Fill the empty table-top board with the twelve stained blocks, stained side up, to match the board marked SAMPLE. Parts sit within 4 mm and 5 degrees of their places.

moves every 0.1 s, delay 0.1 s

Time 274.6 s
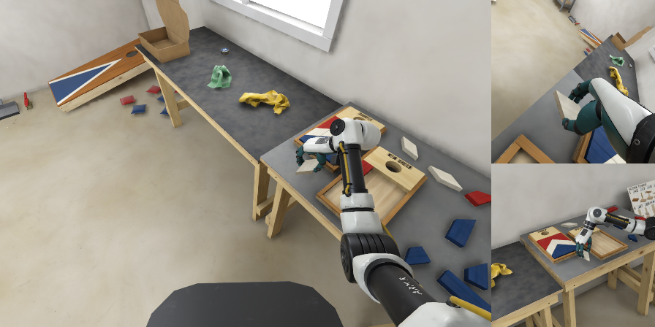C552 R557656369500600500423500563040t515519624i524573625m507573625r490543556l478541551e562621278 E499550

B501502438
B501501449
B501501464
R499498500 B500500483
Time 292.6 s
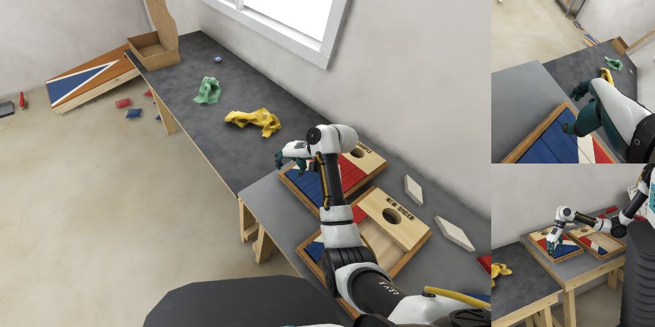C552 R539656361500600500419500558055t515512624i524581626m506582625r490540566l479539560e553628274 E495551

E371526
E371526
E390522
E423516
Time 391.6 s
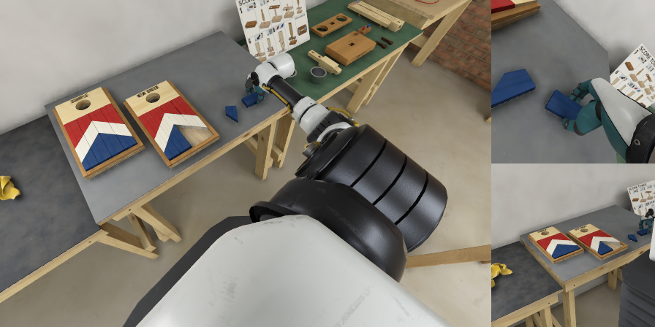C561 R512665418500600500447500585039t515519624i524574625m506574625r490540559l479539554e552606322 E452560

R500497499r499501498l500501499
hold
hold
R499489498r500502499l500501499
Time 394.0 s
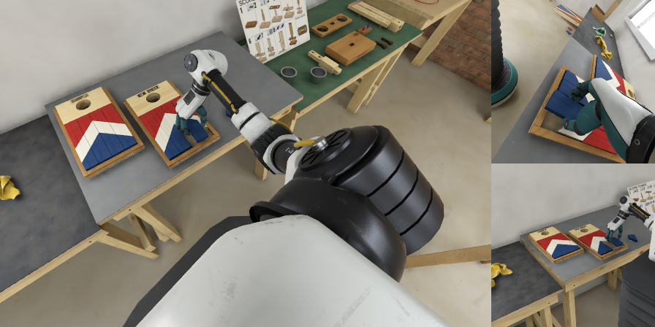C561 R457654369500600500417500444039t515519624i524574625m506574625r490543556l478541551e519614320 E452560

R497500495500496500500
hold
Rt502515498i499492499l500501500
hold
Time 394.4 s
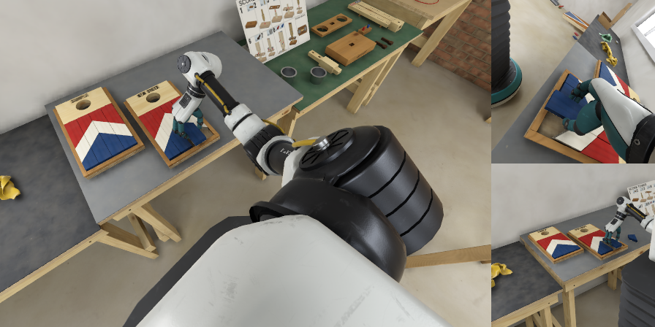C561 R455655368500600500421500439039t515519624i524574625m506574625r490543556l478541551e514614319 E452560

R500500499
R501505499500501501500
R497508501
R490506505
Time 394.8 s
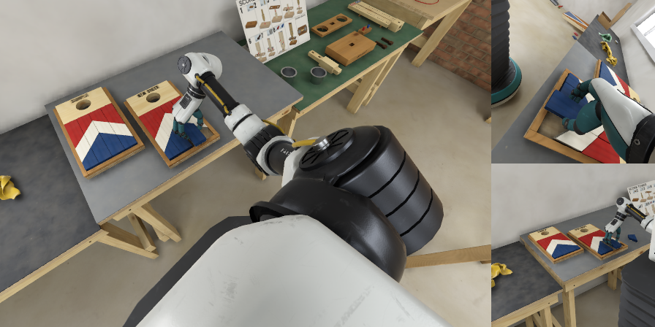C561 R456656368499600500420499440039t516519625i524574625m506574625r490543556l478542551e514614319 E452560

R487502506498500502500
R492501505496500504500
R500502502495500507500
R504502502494500509500
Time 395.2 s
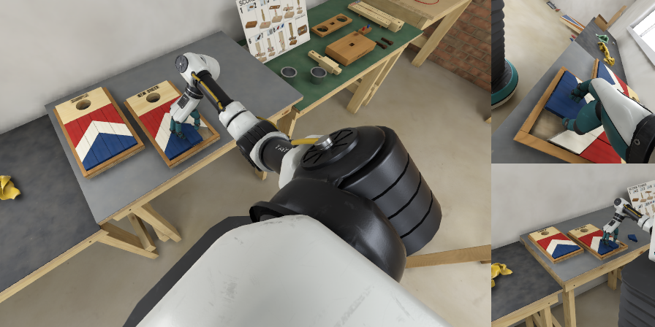C561 R452659370496600496420494440039t516519625i524574625m506574625r490543556l478542551e510612321 E452560

R504501500495500507500
R502500500497500504500
hold
hold
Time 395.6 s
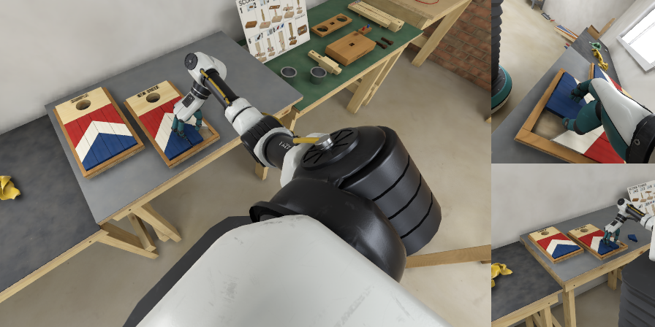C561 R452659371488599491421485440039t516520625i524574626m506574625r490543556l478542551e512610323 E452560

Rt501511498i499494499m500495499
Rt500504500i500498500m500498500
Rt500499500i500501500m500501500
Rt500497500i500503500m500503500
Rt500496500i500504500m500505500
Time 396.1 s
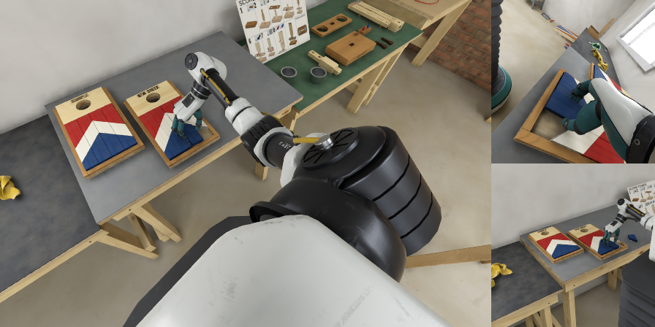C561 R452659371488599491421485440041t516518625i524575626m507575625r490543556l478542551e513610323 E452560

hold
Rm500502500
Rt500498500r500499501l500500501
R500497498t500498500i500502500m500501500r500498502l501499502
R500492498502500498500r500499504l500499503
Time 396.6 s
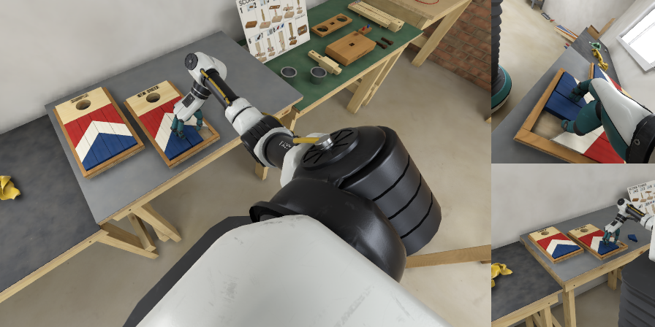C561 R452659371488599491421485440050t516514625i524579626m507579625r490543556l478542551e513610323 E452560

R500485499504501495500t499498499i499503499m500502500r500499503l501498505
R505481503507503491500r500499507
R513481510508507490500i500501500r500499505l500500503
R528487523505513492500r500499505l500500502
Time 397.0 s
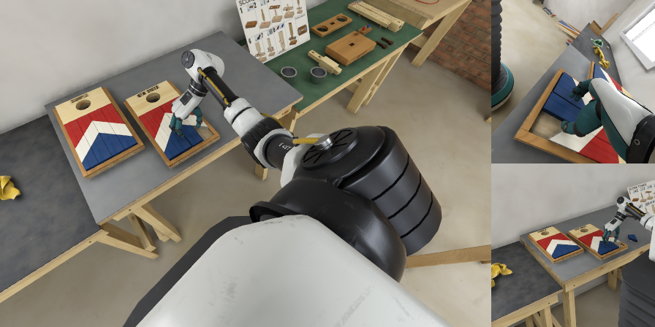C561 R453656371493600495420492441054t515512624i524582625m507581625r490541561l478540556e513611322 E452560

R541493536502519496500r500500502
R550497545500523499500
R552499547500524500500l501500501
R552502546501524500500
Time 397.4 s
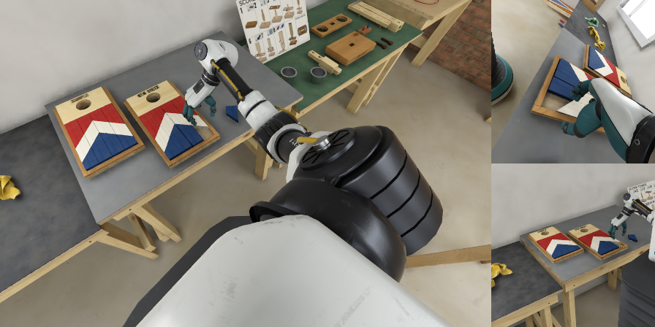C561 R467653383500600500409500459055t515512624i524582625m507581625r490540566l478540558e523609326 E452560

R549504543501523500500
R539506534501519500500l500499501
R526506522501513500500
R512504510
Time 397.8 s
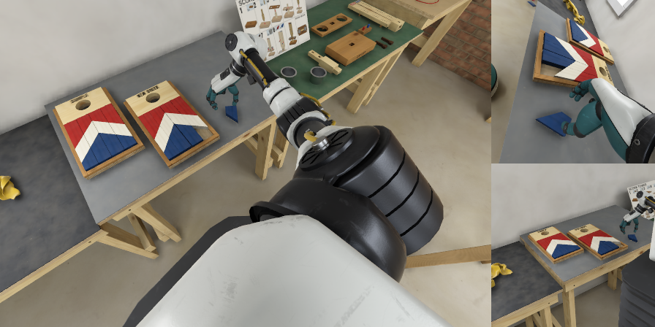C561 R485655399500600500401500487055t515512624i524582625m507581625r490540566l479540559e534603330 E452560

hold
R500499499500500500500
R500498498
hold
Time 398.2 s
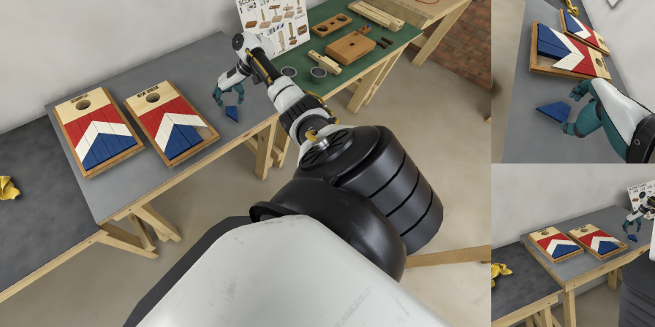C561 R488656402500600500400500493055t515512624i524582625m507581625r490540566l478539560e535602331 E452560

R500502498
R500510497
R500516497
R500517498
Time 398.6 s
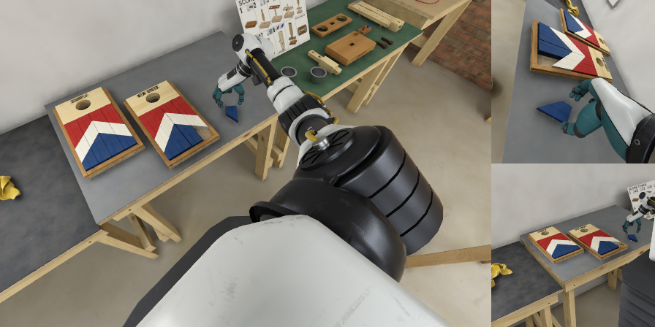C561 R488657402500600500400500493055t515512624i524582625m507581625r490540566l478539560e534602331 E452560

R500514498t500504500i499498500m500499500
R500509498t500508500i499496500m500497500r500500498l501500498
Rt500503500i500499500m500499500r500500501l501500500
R500499499t500498500r500500501
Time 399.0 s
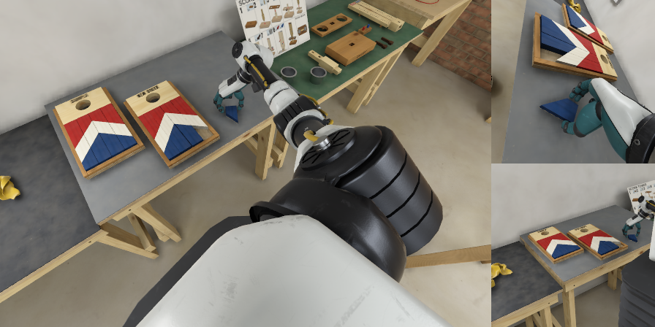C561 R488664401500600500400500493050t515515624i523580625m507580625r490540565l479539559e532603330 E452560

Rl500500501
Rt500504500i500495500m500495500
R500498498t500505500
Ri500495500
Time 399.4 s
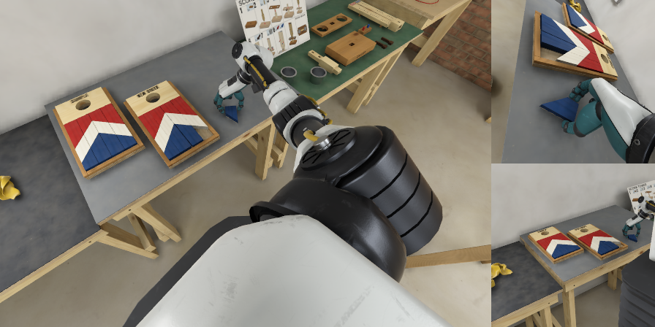C561 R488664402500600500400500493049t515515624i524579625m507579625r490540566l479539560e531603331 E452560

Rt500504500i500495500m500495500
Rt500501500i500499500m500499500
Rt501507499i499497499m500498499r500500498l500500499
Rt501513498i499495499m499496499r500500497l500500497
Rt501514498i499494499m499494499l501500497
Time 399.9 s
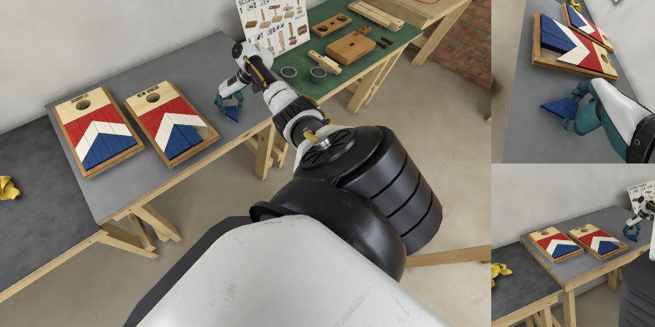C561 R488664402500600500400500493041t515519624i524575625m507575625r490540565l479539559e531603331 E452560

Rt501514498i500492499m500493499r500500497
Rm500492498r500500497l501501497
hold
Rr500500497l500500498
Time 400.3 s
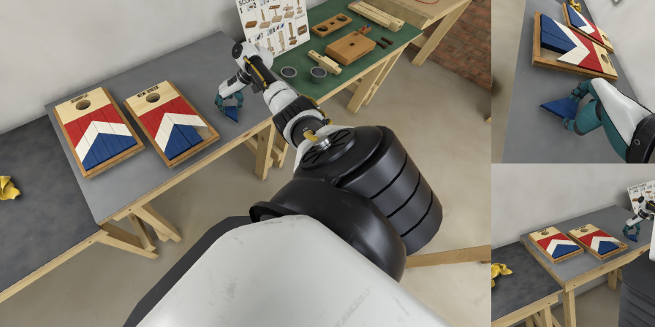C561 R488664402500600500400500493040t515519624i524574625m507574625r490540561l479540555e531603331 E452560

Rt501514497r500500497l500500498
R500497498
R500490498
R500482498r500501498l500501498
R500474498500501500500
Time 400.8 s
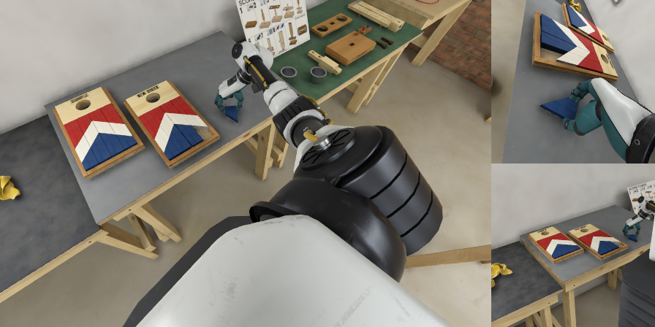C561 R488664401500600500400500493040t515519624i524574625m506574625r490540558l479540553e532603330 E452560

R500472497500503500500
R499475496500505500500r499501499l500501499
R499482495500508500500
R496490491500517500500
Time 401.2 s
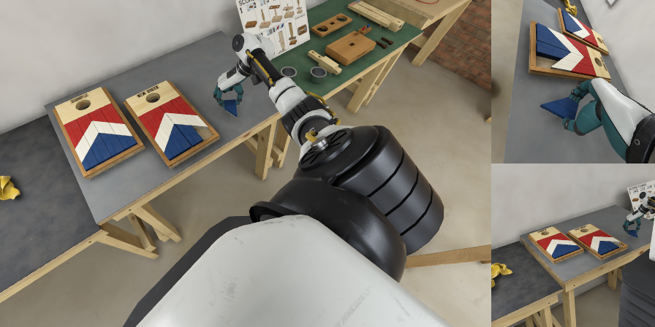C561 R488655401500600500400500496040t515519624i524574625m506574625r490541557l478541551e537602330 E452560

R494495487500526500500r500502499
R492497483500531500500
R492497482500533501500
R491498482500534501500
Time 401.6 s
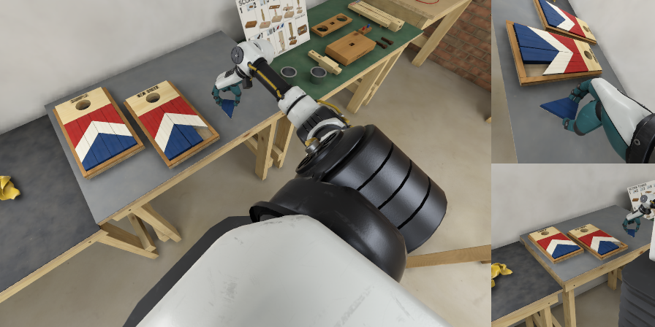C561 R486653398501600500403501524040t515519624i524574625m506574625r490543556l478542550e547606324 E452560

R491499482500536500500
R490499481500538500500
R489499480500541500500
R489499479500543500500
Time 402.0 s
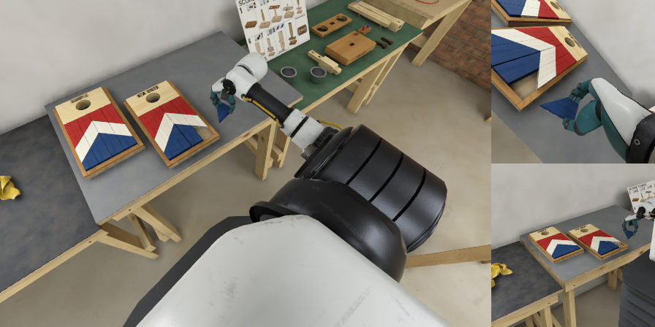C561 R482653391500600500424500565040t515519624i524574625m506574625r490543555l478542550e550614314 E452560

R489499478500544500500
R489499478500545499500
R488499478500546499500
R488499478500546499500
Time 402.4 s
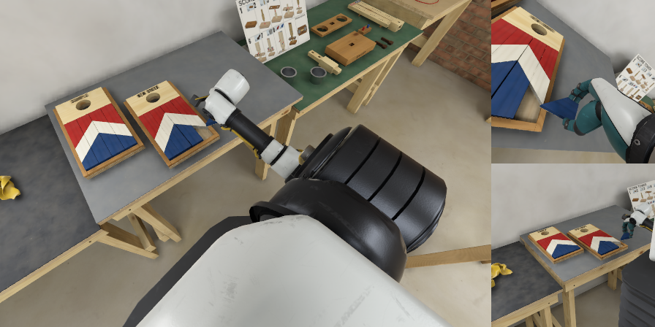C561 R479653384499600500469500595040t515519624i524574625m506574625r490543555l478542550e537625301 E452560

R488499478499545499500
R488499478499545499500
R488499478499546499500
R488502478499546499500
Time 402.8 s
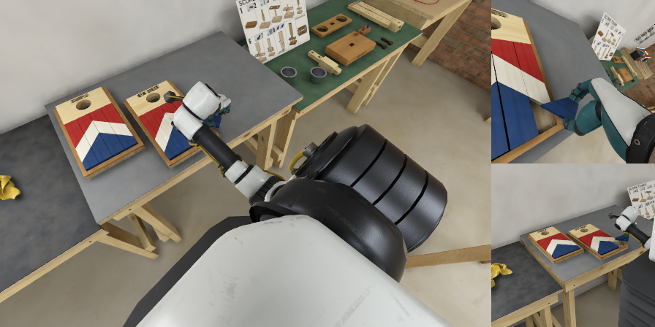C561 R475652377499600500527500596040t515519624i524574625m506574625r490543555l478542550e515629292 E452560

R489503479499543499500
R491505483499534499500
R494504488500523499500
R497503493500512499500
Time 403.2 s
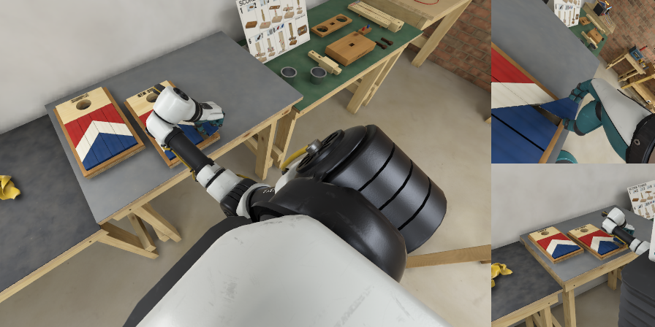C561 R471654370499600500573500568040t515519624i524574625m506574625r490543555l478542550e499626290 E452560

hold
hold
hold
R499503499500501500500
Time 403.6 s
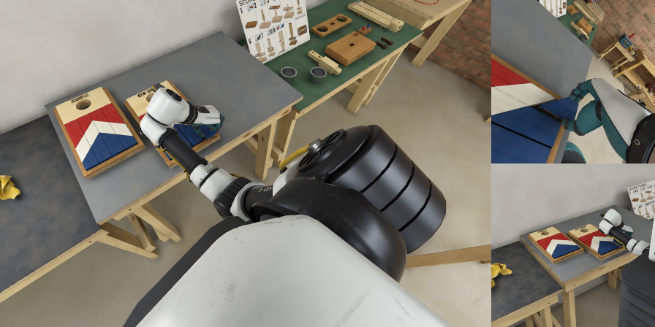C561 R470655368500600500580500560040t515519624i524574625m506574625r490543555l478542550e497625290 E452560

R498507499
R491507502500501500500
R486504505
R488501505498500503500
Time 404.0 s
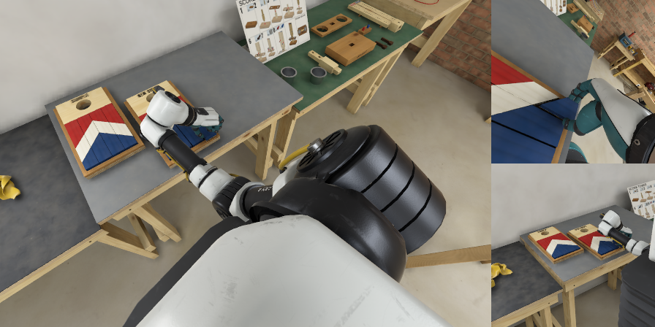C561 R469657368500600500581500559040t515519624i524574625m506574625r490543555l478542550e496625290 E452560

R496502503495500506500
R502501502494500509500t500514498i499492499
R503501501494500508500
R503500500496500506500
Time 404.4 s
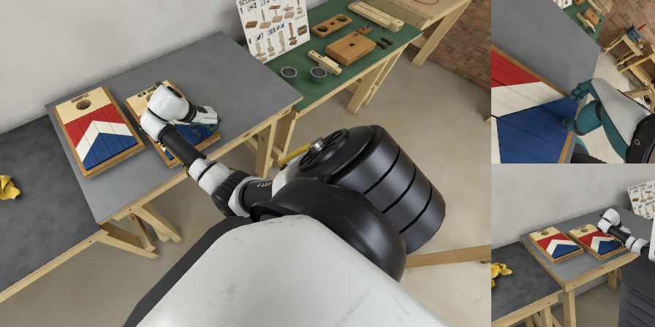C561 R466659370492600495580509559040t515519624i524574626m506574625r490543555l478542550e496624293 E452560

hold
hold
hold
Rt500507499i499496499m500497499
Rt500499500i500499500m500499500
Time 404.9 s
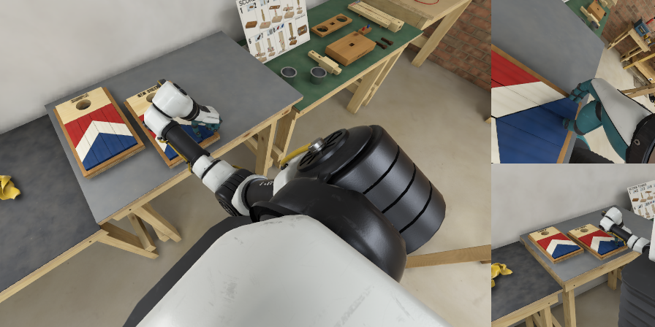C561 R467659370489599492580514558040t515519624i524574626m506574625r490543555l478542550e498624295 E452560

Rt500498500i500502500m500502500
Rt500496500i500504500m500504500
Ri500504500m500504500
hold
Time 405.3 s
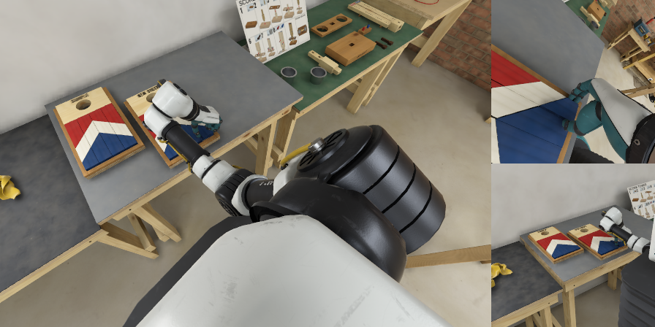C561 R467659370489599492580514558044t515516624i524576626m506576625r490543555l478542550e498624295 E452560

hold
hold
R500495499501500498500t500498500i500503500m500502500r500499502l500499501
R499489498502500496500r500498506l500498505
R501481500504499494500t501497500i500503500m500503500r500498504l500498504
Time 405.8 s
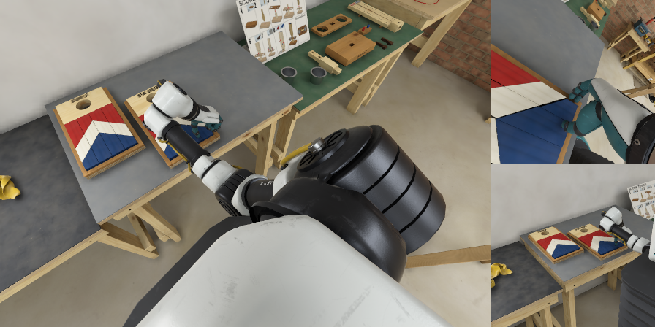C561 R467659370489599492580513559050t514514624i524579626m506579625r490543556l478541551e497624295 E452560

R506476503507498492500r500497504l501499506
R517473511507494493500t500499500r500499505
R531473520504490496500l501500504
R542472529501487498500r500501503
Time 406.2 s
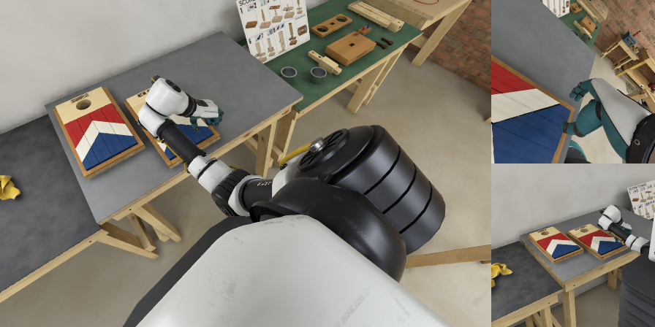C561 R468653372497600498580503560055t515512625i524581626m507582625r490540561l478539556e496623294 E452560

R547472532500486499500r500500502
R546471531500485500500r500500501
R545471530500485500500
R538474526501487500500
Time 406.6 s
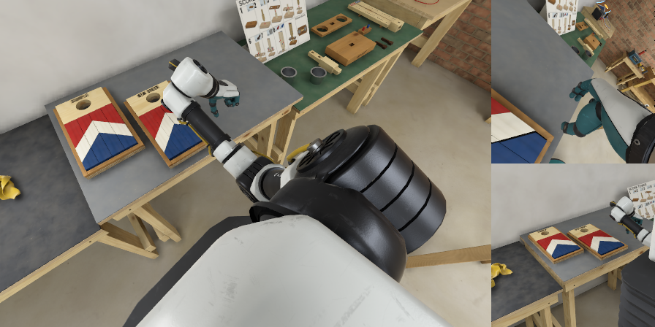C561 R484643382500600499569500573055t515511624i524582626m507582625r490540566l479539559e512624304 E452560

R528480519501491500500
R516488510500495500500
hold
R501497500
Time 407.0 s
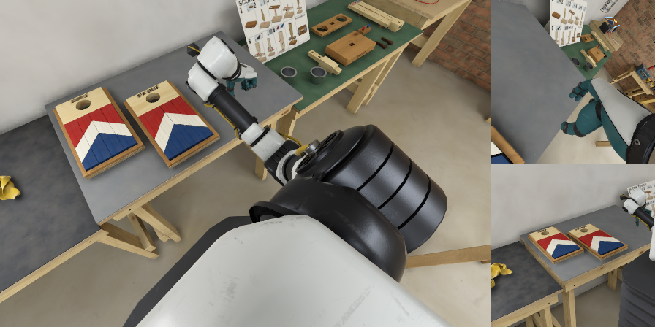C561 R497635391500600500557500582055t515511624i524582626m507582625r490540566l479539559e527620312 E452560

hold
hold
hold
hold
R500499499
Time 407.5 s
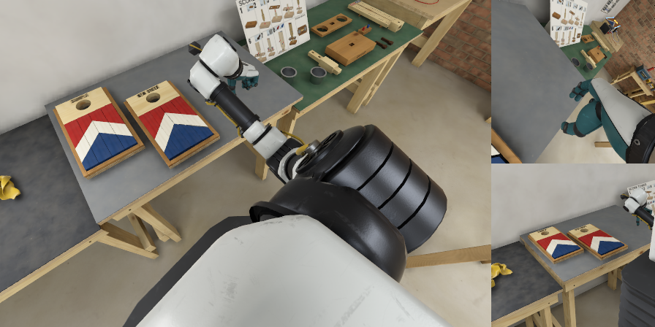C561 R498634392500600499556501583055t515511624i524582626m507582625r490540566l479539559e528620313 E452560

R501499499
hold
hold
hold
hold
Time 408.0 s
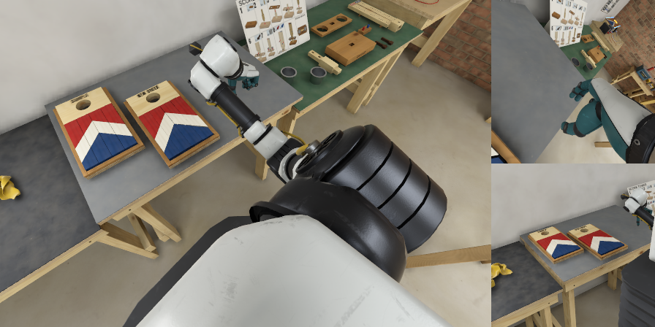C561 R498634392500600499556501583055t515511624i524582626m507582625r490540566l479539559e528620313 E452560

hold
hold
hold
hold
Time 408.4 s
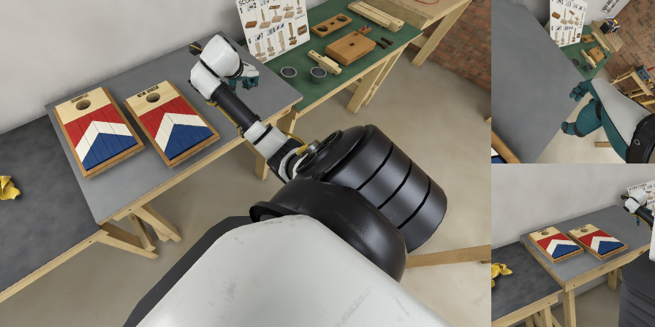C561 R498634392500600499556501583055t515511624i524582626m507582625r490540566l479539559e528620313 E452560

hold
R499498499
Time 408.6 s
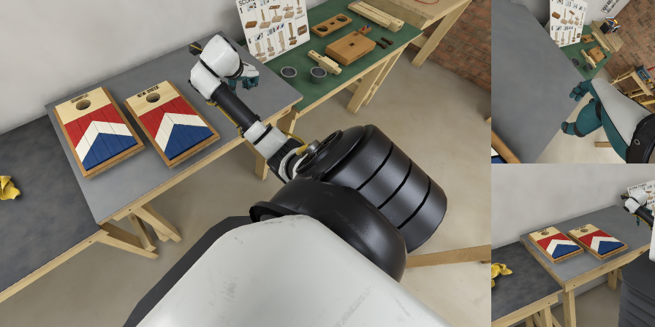C561 R498634392500600499556501583055t515511624i524582626m507582625r490540566l479539559e528620313 E452560

done
